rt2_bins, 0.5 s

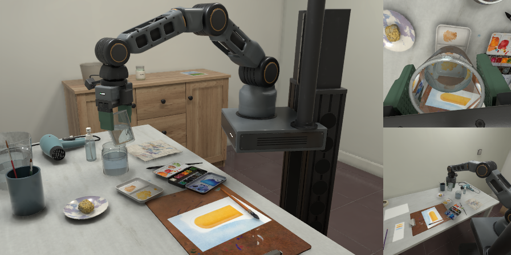R 547 332 202, 2 1 -100, -51 -86 -2, 67. Camera 417 1233 469, -8 -95 -31, -100 9 0

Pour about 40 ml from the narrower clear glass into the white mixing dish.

0 77 165 100 144 159 120 87
